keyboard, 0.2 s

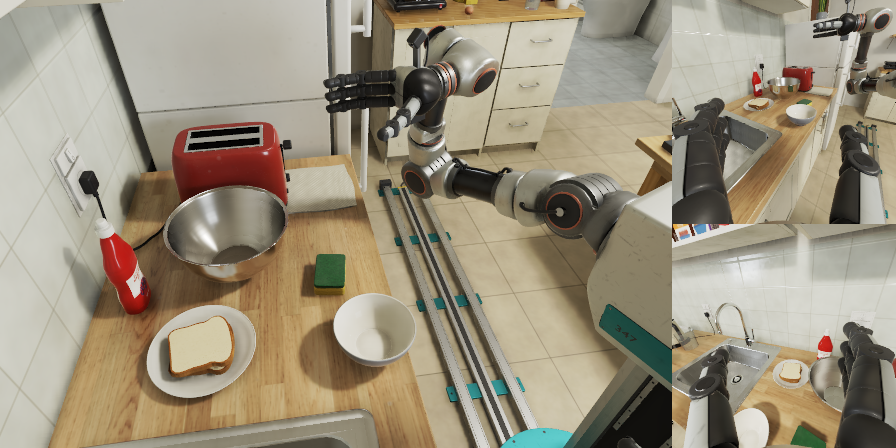R 29 328 645, -85 7 -52, -52 -1 85, 126, tips 0 -75 145, 23 74 147, 0 74 147, -23 74 147. L 242 483 148, -64 7 76, 77 10 63, 126, tips 0 76 145, 23 -74 147, 0 -74 147, -23 -74 147. Base. Camera 737, -1 65 76, 100 2 0

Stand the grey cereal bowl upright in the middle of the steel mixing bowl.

B -7 -15 3.8
